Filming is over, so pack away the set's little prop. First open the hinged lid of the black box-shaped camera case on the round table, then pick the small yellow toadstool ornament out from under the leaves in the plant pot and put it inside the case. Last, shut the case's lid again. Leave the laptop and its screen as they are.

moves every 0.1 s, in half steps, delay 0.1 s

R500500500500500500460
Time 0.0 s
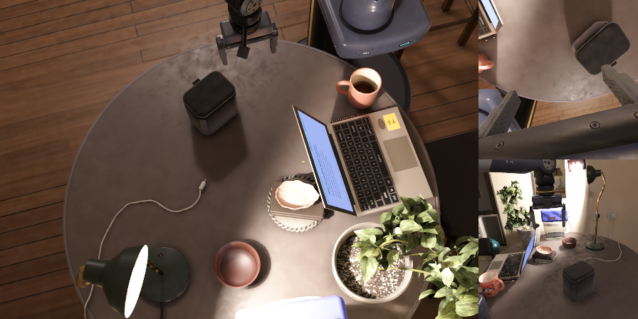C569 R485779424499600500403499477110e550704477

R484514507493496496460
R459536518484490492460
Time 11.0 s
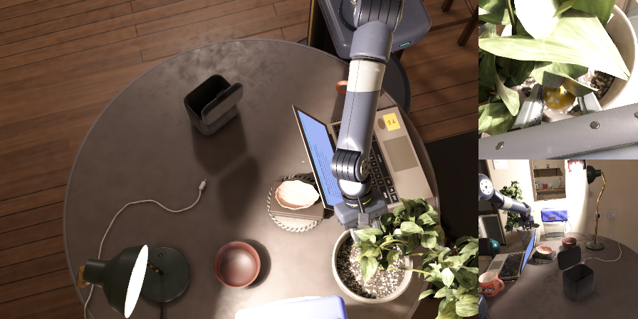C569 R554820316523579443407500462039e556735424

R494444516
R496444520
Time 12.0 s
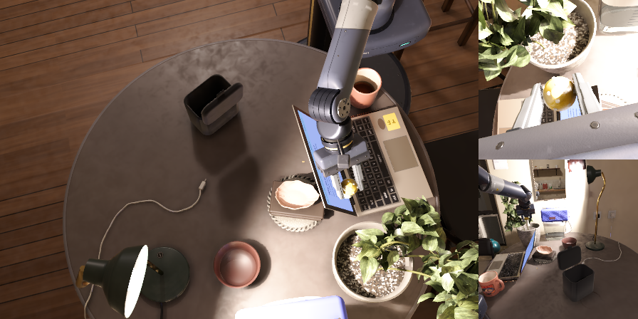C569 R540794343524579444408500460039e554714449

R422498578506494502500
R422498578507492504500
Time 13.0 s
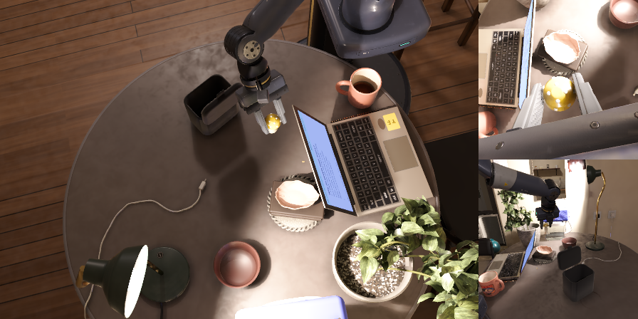C569 R497793385525586456415499448039e540711465

R422498578506492502500
R423498577506492505500
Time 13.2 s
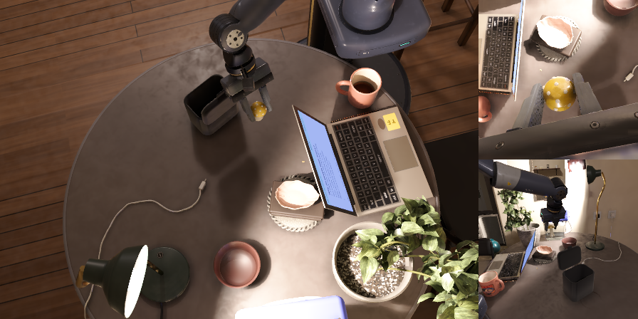C569 R491793391526587458416499446039e536712467

R424498575506492505500
R423498574506494502500
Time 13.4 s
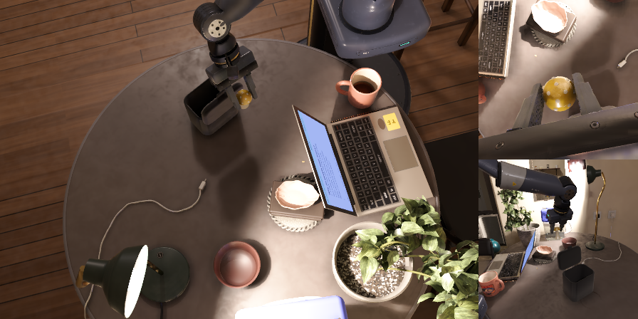C569 R480793402526589461418499443039e532713469

R422498575505494504500
R423502577506492505500
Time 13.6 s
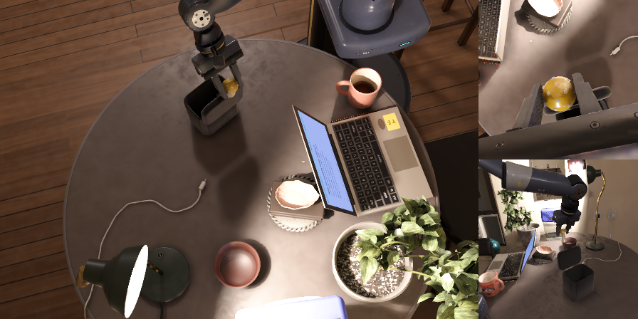C569 R472792410526590464419500441039e528715471

R430522572506492505500
R440546559505494504500
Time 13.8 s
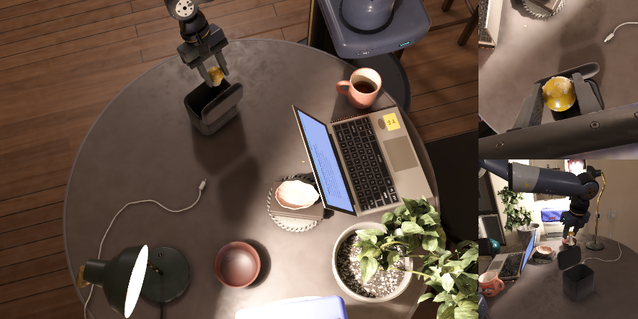C569 R463793419526591466421499438039e523717473

R461574538
R482592516
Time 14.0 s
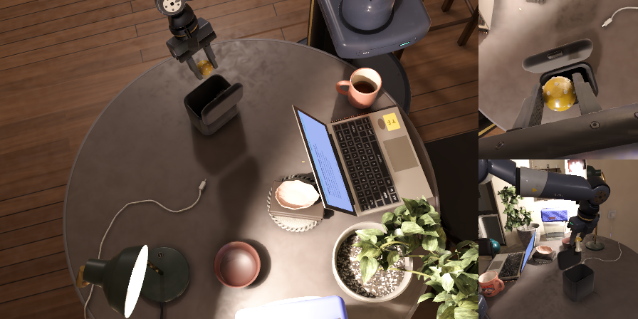C569 R456798426525591469423500436039e517721474

R497588503502500501500
R503568500
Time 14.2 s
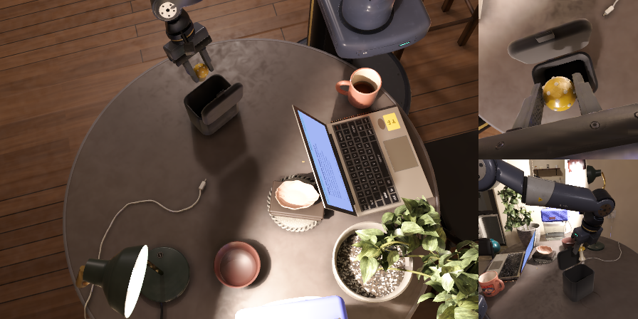C569 R454805428525592469423500436039e513724474

R503536500
R503510500
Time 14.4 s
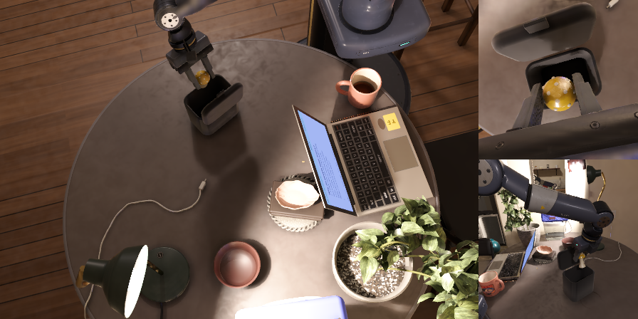C569 R453816428525592470423500436039e511726473

hold
hold
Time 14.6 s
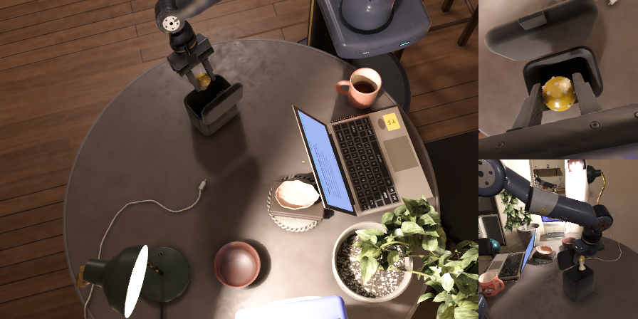C569 R453817428525592470423500436039e511727473

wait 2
R501498498
R504498498
hold
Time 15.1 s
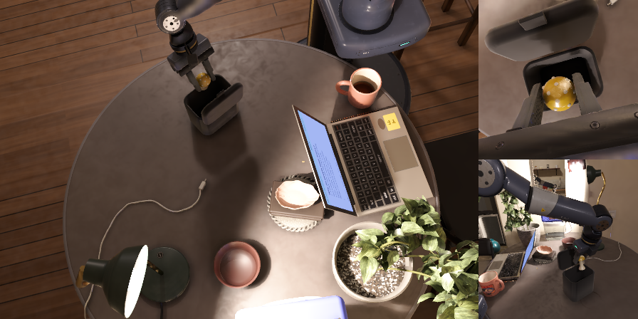C569 R453817428525592470423500436039e511727473

hold
hold
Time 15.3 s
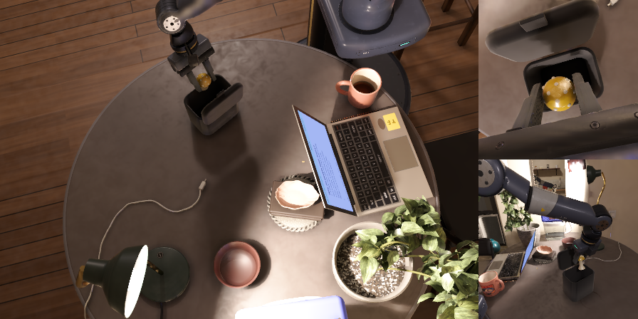C569 R454817428525592470423500436039e511726472

R505528494
R509558489
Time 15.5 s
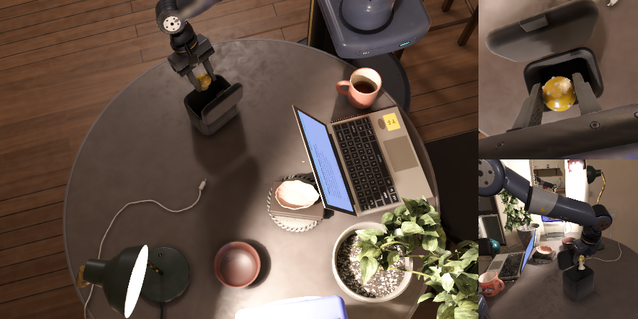C569 R454818427525592469423500436039e511726472

R512574486
R510574488
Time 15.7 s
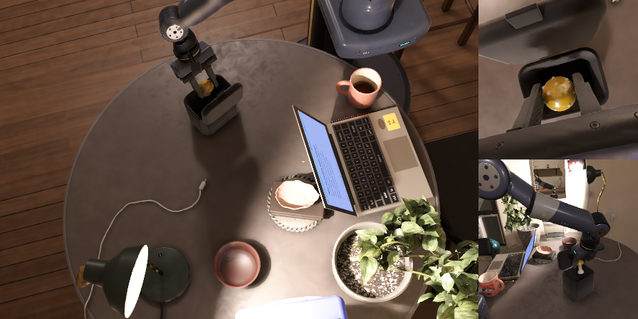C569 R455824426525592470423500436039e510729471

R509574489
R508570491
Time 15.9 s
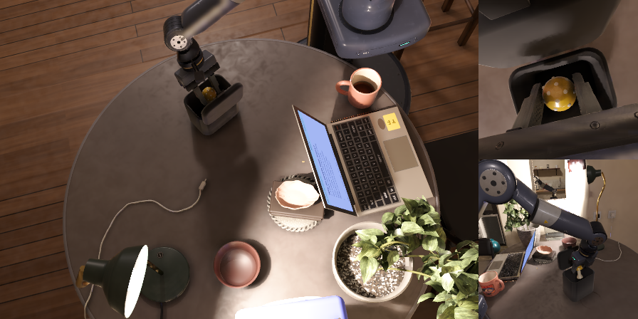C569 R456834425525592470423500436039e507732469

R507562495500498500500
R505554497
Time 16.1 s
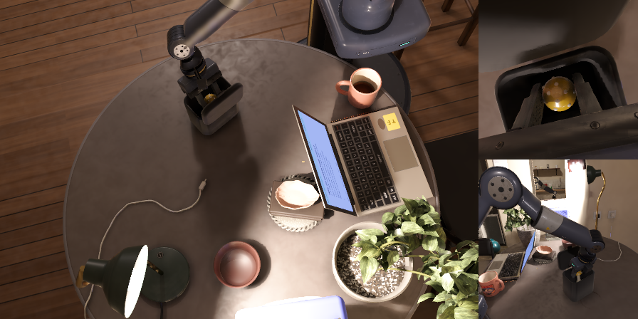C569 R456840424525592470423500436039e505735468

R503542497
R503530500
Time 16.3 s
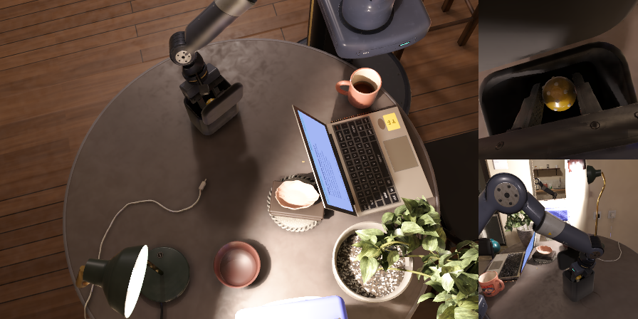C569 R457848423526592470424500435039e503738466

R502524501
R503520500
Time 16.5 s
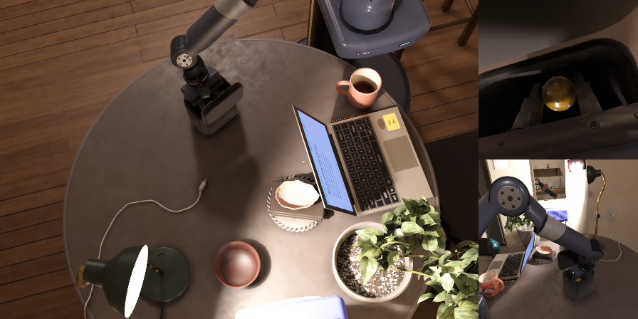C569 R457850423526592470424500435039e501740466

R501512498
hold
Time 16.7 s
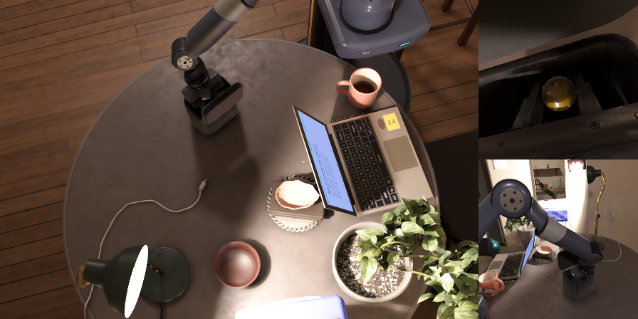C569 R457853423526592470424500435039e500742466

hold
R502502501502500501517
hold
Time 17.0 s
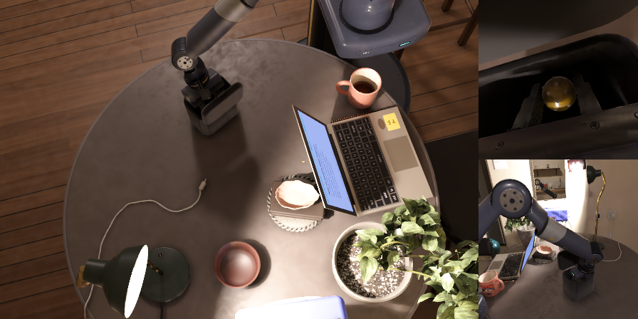C569 R457853423526592470424500435039e500742465

hold
hold
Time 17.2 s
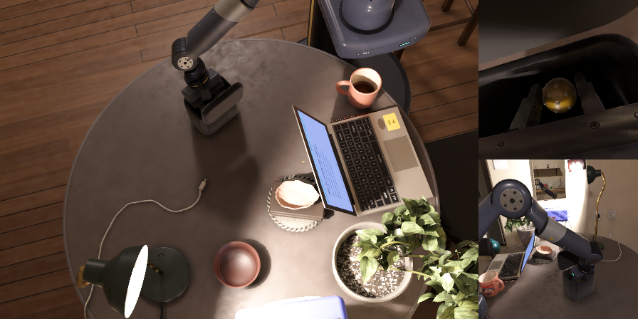C569 R457853423526592470424500435048e500742465

hold
hold
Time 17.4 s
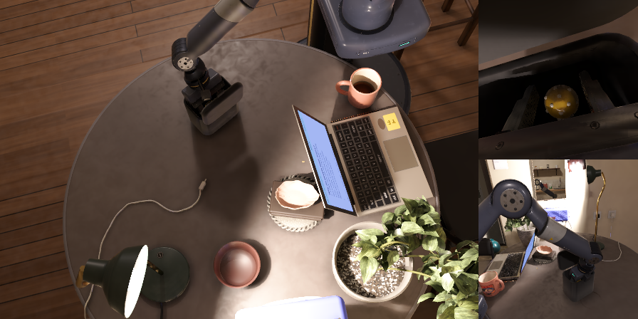C569 R457853423526592470424500435056e500742465

R500482500
R500450500
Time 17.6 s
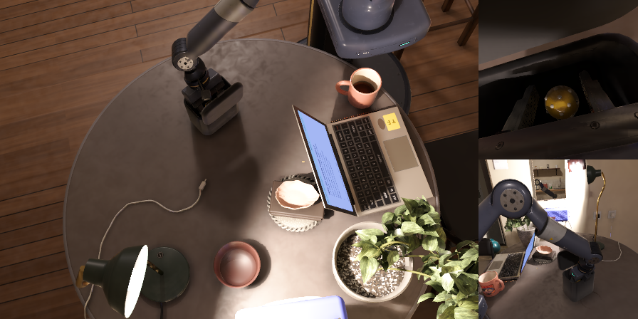C569 R457853423525592471424500435056e500742465

R500422503
R501408506503500503500
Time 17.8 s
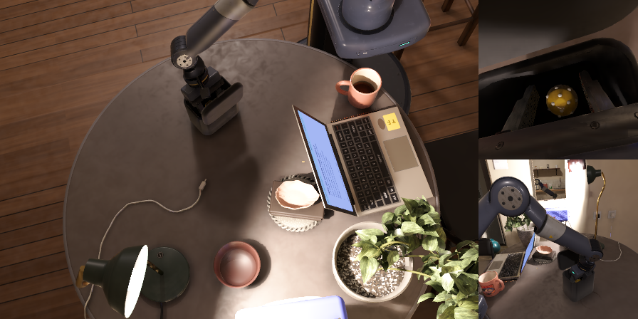C569 R457849423525592470424500435056e502739466

R499402504509500508500
R499400504515500513500
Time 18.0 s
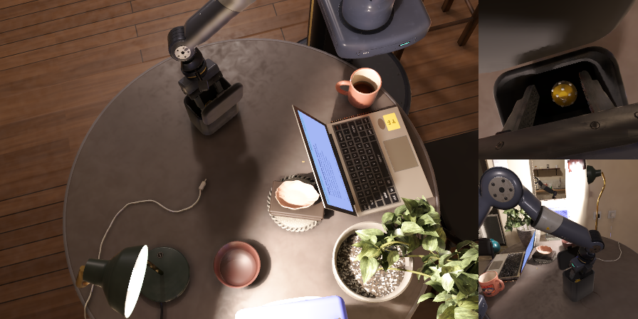C569 R457839424524593471424500435056e506734468

R498402506520500517500
R496402507523500519500
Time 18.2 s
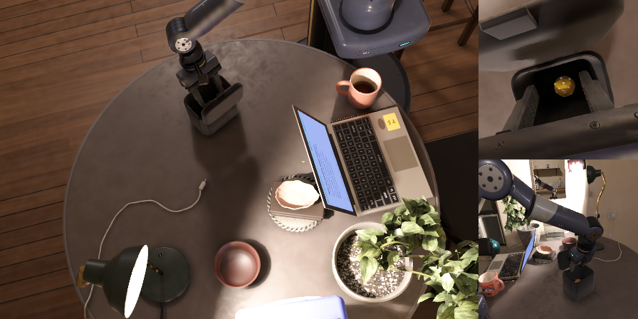C569 R456828424520595476424500435056e511728468

R498410506521500518500
R498424506518500515500
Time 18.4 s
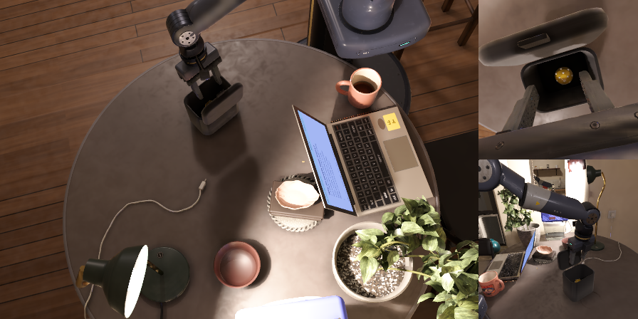C569 R456817425513598485424500436056e517723468

R499450504514500512500
R500478500
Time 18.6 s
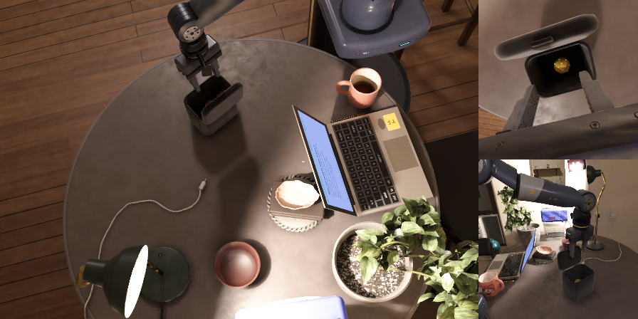C569 R455808426507599492423500436056e522720468

R500496500
hold
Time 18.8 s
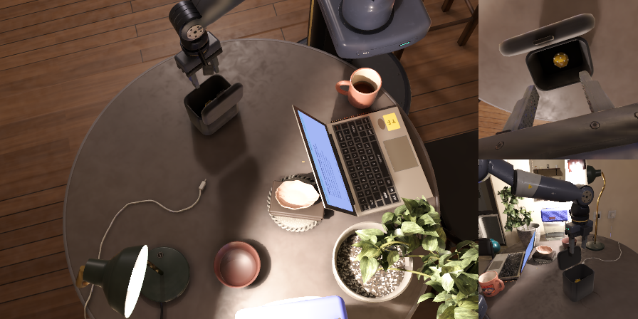C569 R455805426504600494423499436056e523719468

hold
hold
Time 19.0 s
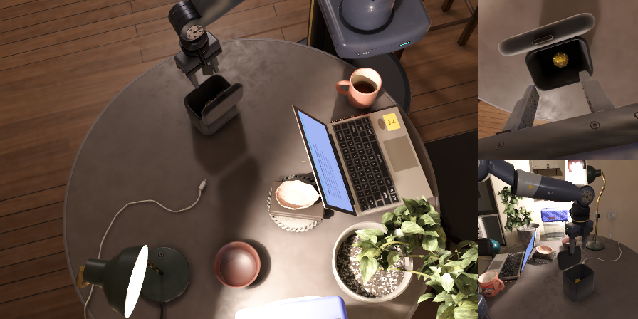C569 R455805426504600494424500436056e523719468

hold
R502500501
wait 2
R519482480
R537470455
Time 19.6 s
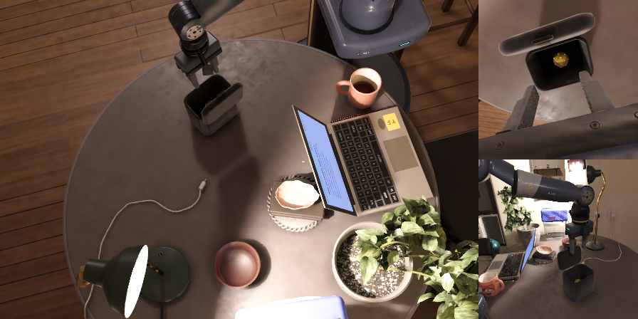C569 R455805426504600494424500436056e523719468

R553476437
R559496429
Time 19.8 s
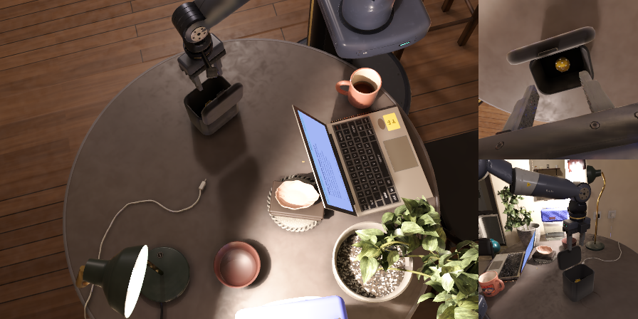C569 R459802421504600494424499436056e526718467

R554520438
R540544455
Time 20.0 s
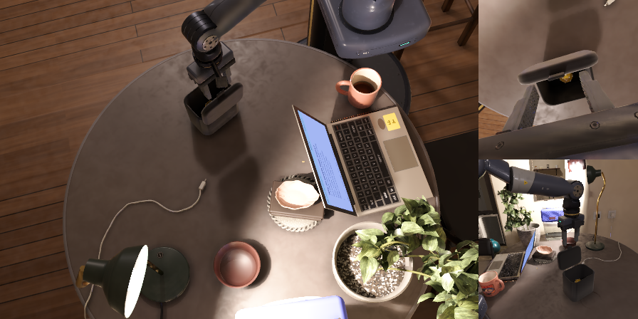C569 R464801415504600494423500436056e529717464

R519562480
R500566500
